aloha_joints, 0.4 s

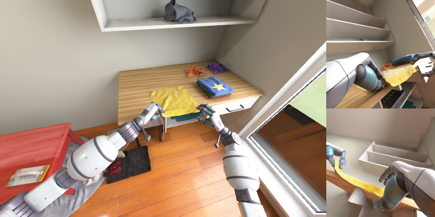R joints 31 16 8 90 134 -50 -103, 730 -250 785, 73 64 -24, 22 11 97, 60, tips 21 18 153, 30 98 155, 6 98 155. L joints 47 39 -43 118 -6 -22 58, 696 9 831, 53 -53 -66, -65 24 -72, 0, tips 21 -48 154, 32 -63 155, 5 -58 154. Torso joints 399. Base. Head 0 46. Camera 229 0 1350, 69 0 -72, 0 -100 0
[0.822, 0.689, -0.746, 2.065, -0.096, -0.391, 1.016, 0.00, 0.021, -0.048, 0.154, 0.032, -0.063, 0.155, 0.005, -0.058, 0.154, 0.535, 0.280, 0.144, 1.564, 2.344, -0.871, -1.801, 0.51, 0.021, 0.018, 0.153, 0.030, 0.098, 0.155, 0.006, 0.098, 0.155, 0.399, 0.000, 0.000, 0.000, 0.000, 0.804]

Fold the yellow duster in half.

[0.822, 0.689, -0.746, 2.065, -0.096, -0.390, 1.016, 0.00, 0.025, -0.081, 0.140, 0.028, -0.041, 0.146, 0.007, -0.050, 0.149, 0.573, 0.271, 0.131, 1.531, 2.327, -0.866, -1.801, 0.50, 0.021, 0.017, 0.153, 0.030, 0.098, 0.155, 0.006, 0.098, 0.155, 0.399, 0.000, 0.000, 0.000, 0.001, 0.804]
